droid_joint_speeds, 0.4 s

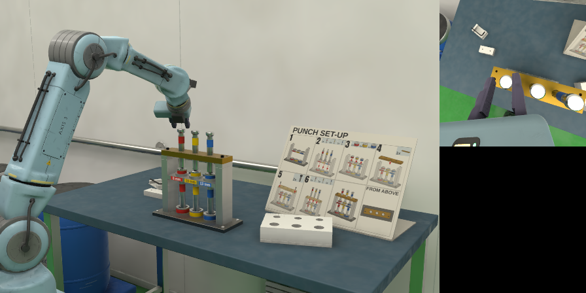R joints 16 18 18 92 14 36 130, 662 41 295, 64 29 -71, 42 -91 0, 30. Torso joints 377. Base. Camera -463 -901 497, 80 58 -18, 59 -81 0

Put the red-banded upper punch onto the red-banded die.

[0.11, -0.36, 0.00, 0.21, 0.09, 0.19, -0.13, 0.01, 0.000, 0.000, 0.000, 0.000]
